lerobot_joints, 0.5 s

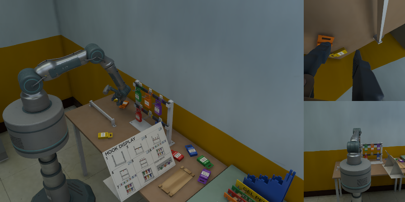R joints 31 71 85 64 55 -105, 610 -134 114, 30 68 -68, -44 72 53, 62. Torso joints 349. Base. Camera -760 -1264 1240, 73 41 -55, 50 -87 1
{"j1.pos": 30.8, "j2.pos": 71.0, "j3.pos": 84.9, "j4.pos": 64.0, "j5.pos": 54.6, "j6.pos": -104.6, "grip.pos": 68, "t1.pos": 349.4, "forward.pos": 0.0, "left.pos": 0.0, "turn_left.pos": 0.0}

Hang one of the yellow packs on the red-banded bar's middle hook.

{"j1.pos": 22.1, "j2.pos": 71.8, "j3.pos": 74.5, "j4.pos": 43.9, "j5.pos": 50.8, "j6.pos": -120.6, "grip.pos": 68, "t1.pos": 349.4, "forward.pos": 0.0, "left.pos": 0.0, "turn_left.pos": 0.0}
